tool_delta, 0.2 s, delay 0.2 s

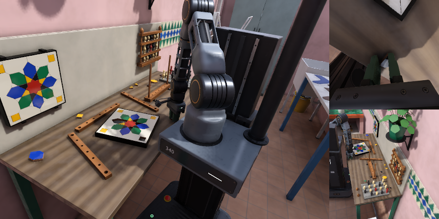R 105 541 865, 0 100 1, -50 -1 87, 19. Base. Camera 561, 5 50 87, 100 -10 0

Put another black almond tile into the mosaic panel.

R519505480500500507481 B500500500
